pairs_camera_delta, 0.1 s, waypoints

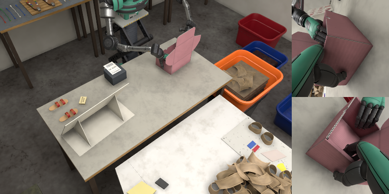R 136 -225 1914, 5 75 66, 71 -50 50, 32, tips 15 33 124, 21 80 125, 4 79 126, -13 76 122, -28 70 109. L 292 -335 2002, 21 94 27, 79 -33 52, 8, tips 16 -39 124, 21 -66 124, 5 -58 127, -12 -61 121, -27 -65 109. Base. Camera 1341, 1 -65 -76

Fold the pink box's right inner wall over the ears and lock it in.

R: position x=+1 y=+1 z=+0 rotation rx=+0.5 ry=-0.4 rz=+0.4 grip=-32 thumb thumb_x=+4 thumb_y=+30 thumb_z=-14 index index_x=-1 index_y=-18 index_z=-3 middle middle_x=+0 middle_y=-10 middle_z=-3 ring ring_x=+0 ring_y=-5 ring_z=-1 little little_x=+0 little_y=+6 little_z=+0 | L: position x=-1 y=+7 z=+9 rotation rx=+0.0 ry=+0.6 rz=-0.5 grip=-8 thumb thumb_x=+2 thumb_y=-18 thumb_z=-8 index index_x=+0 index_y=+0 index_z=+0 middle middle_x=+0 middle_y=+11 middle_z=-5 ring ring_x=+0 ring_y=+1 ring_z=+0 little little_x=+0 little_y=+0 little_z=+0 | base forward=+0 left=+0 turn_left=+0.0
